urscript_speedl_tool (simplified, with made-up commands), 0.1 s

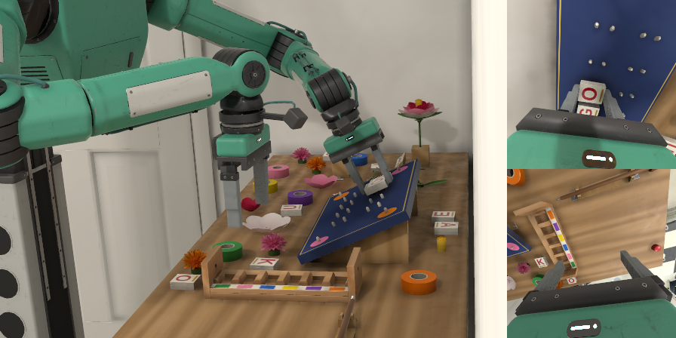R -36 381 1241, -1 100 -1, -34 -1 -94, 110. L 210 471 1644, 39 91 -10, -89 41 22, 45. Base. Camera 578, -2 25 97, 100 8 0

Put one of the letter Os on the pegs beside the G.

right: speedl(in_tool([0.000, 0.000, 0.000, 0.00, 0.00, 0.00]), a=5)
right: rq_move(0)
left: speedl(in_tool([-0.002, -0.007, 0.026, 0.00, 0.00, 0.00]), a=5)
left: rq_move(173)
set_base([0.000, 0.000, 0.00])
